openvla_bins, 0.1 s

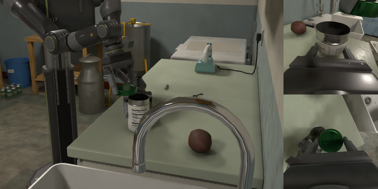R -60 -24 1197, 26 96 10, -67 25 -70, 84. L -12 72 1253, 5 55 -83, -100 1 -5, 76. Camera 549, 0 -94 -34

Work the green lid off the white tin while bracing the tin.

112 129 119 128 128 128 162 128 128 128 128 128 128 147
